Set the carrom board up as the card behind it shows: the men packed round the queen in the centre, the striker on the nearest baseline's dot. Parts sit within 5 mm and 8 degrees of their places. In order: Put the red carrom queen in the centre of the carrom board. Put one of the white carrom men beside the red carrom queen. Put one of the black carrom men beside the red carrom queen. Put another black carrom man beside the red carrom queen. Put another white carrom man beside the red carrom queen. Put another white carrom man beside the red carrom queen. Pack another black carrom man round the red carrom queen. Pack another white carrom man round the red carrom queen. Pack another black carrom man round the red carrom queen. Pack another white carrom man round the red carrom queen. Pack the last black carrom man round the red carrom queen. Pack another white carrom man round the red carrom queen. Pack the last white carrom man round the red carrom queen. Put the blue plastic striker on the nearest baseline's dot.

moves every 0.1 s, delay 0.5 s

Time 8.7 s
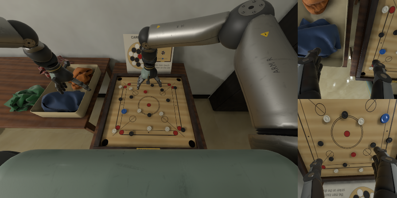C557 R502625360500600500400500500126t500425645i523574647m500574647r477574647e561527322 L394615342501600500600499500126t500576645i523426647m500426647r477426647e380504277 E500557

Li500487491r500487491
Li500488491r500488491
hold
hold
hold
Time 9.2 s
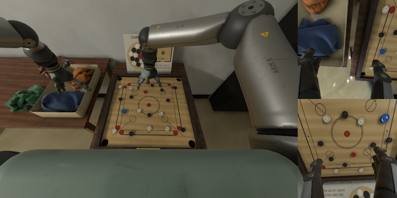C557 R502625360500600500400500500126t500425645i523574647m500574647r477574647e561527322 L394615342501600500600499500126t500576645i523409638m500426647r477409638e380504277 E500557

Ri500505498r500505498
Ri500514493r500514493
Ri500523487r500523487
hold
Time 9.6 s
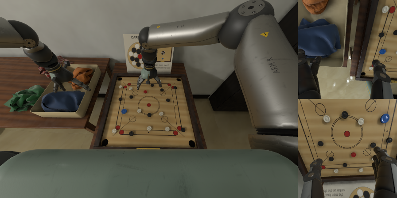C557 R502625360500600500400500500126t500425645i523574647m500574647r477574647e561527322 L394615342501600500600499500126t500576645i523398629m500426647r477398629e380504277 E500557

Ri500513491r500513491
Ri500509493r500509493
hold
hold
R501501500t500502500m500499500 L503500494499498499500t500498500m500502500
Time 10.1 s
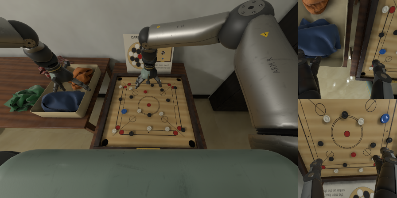C557 R502625360500600500400500500126t500425645i523594636m500574647r477594636e561527322 L394615342501600500600499500126t500576645i523398629m500426647r477398629e380504277 E500557

R501503500500501500500t500505500m500495500 L506503488497495499500t500495500m500505500
R500506501t500508500m500492500 L511508478495491498500t500492500m500508500
R499509504500502500500t500510500m500490500 L516512468493487496500t500490500m500510500
R498512506500503500500t500510500m500490500 L521516458491483494500t500490500m500510500
